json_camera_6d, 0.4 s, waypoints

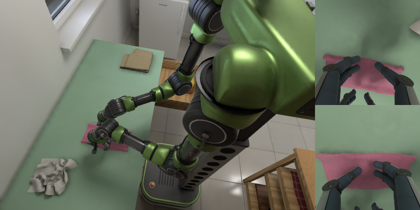R -287 135 1093, -9 58 81, 99 10 4, 26, tips 0 -21 144, 12 22 146, -12 21 146. L -309 225 1012, -9 57 82, -99 -12 -2, 32, tips 0 25 145, 12 -24 147, -12 -24 147. Base. Camera 1190, 9 -57 -82
{"right": {"position": [-0.287, 0.135, 1.093], "rotation": [0.056, -0.812, 0.582, 0.994, 0.097, 0.040], "gripper": 0.026, "thumb": [0.000, -0.021, 0.144], "index": [0.012, 0.022, 0.146], "middle": [-0.012, 0.021, 0.146]}, "left": {"position": [-0.309, 0.225, 1.012], "rotation": [-0.086, 0.813, -0.576, -0.992, -0.123, -0.025], "gripper": 0.032, "thumb": [0.000, 0.025, 0.145], "index": [0.012, -0.024, 0.147], "middle": [-0.012, -0.024, 0.147]}, "base": [0.000, 0.000, 0.000]}

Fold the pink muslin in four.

{"right": {"position": [-0.287, 0.138, 1.106], "rotation": [0.143, -0.801, 0.581, 0.986, 0.169, -0.009], "gripper": 0.032, "thumb": [0.000, -0.024, 0.145], "index": [0.012, 0.023, 0.146], "middle": [-0.012, 0.023, 0.147]}, "left": {"position": [-0.301, 0.211, 1.053], "rotation": [-0.140, 0.803, -0.579, -0.986, -0.165, 0.010], "gripper": 0.032, "thumb": [0.000, 0.025, 0.145], "index": [0.012, -0.024, 0.147], "middle": [-0.012, -0.024, 0.147]}, "base": [0.000, 0.000, 0.000]}
